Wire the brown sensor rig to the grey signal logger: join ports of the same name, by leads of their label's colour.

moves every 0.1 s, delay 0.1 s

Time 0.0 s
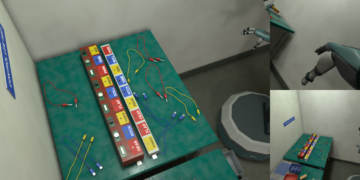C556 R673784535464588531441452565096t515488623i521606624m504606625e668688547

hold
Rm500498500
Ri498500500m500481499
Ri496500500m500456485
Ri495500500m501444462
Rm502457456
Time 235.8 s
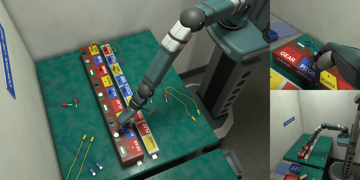C556 R487783381502597474409491459000t516536624i516557625m507545563e553668446

R502507500
R503507502
R502507503
R500507503
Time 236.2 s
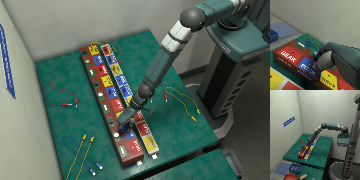C556 R487783381502596474409491459000t516536624i516557625m507545563e553668446

R499506502
R499506501
hold
R501506500
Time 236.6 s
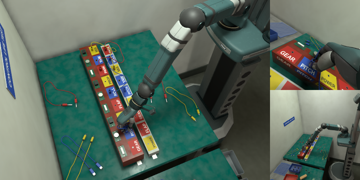C556 R487783381502597474409491459000t517536624i516557625m507545563e553668446

hold
hold
R500508500
R500509501
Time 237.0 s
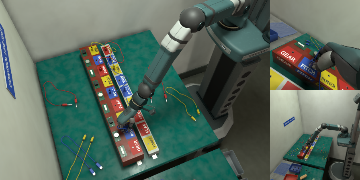C556 R487784381502597474409491459000t516536624i516557625m507545563e553668446

hold
hold
R500505500
R500502500
Rt501517493i503484493m500500502
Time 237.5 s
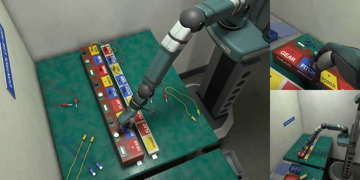C556 R487783381502597474409491459000t516536624i516557625m507545563e553668446

Rt500502498i501498498m500497504
Rt499492500i499509500m499499507
Rt499490501i499511501
Rt499489501i499511501m500500504
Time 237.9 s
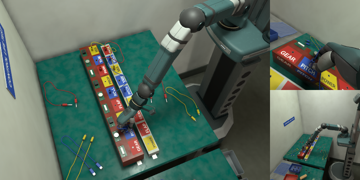C556 R487784381503597474409492459002t516534623i516559624m507543567e553668446

Rt499495500i499505500m500500502
Ri500501500m500500502
R500498500m500500502
R500492501i500499500m500500502
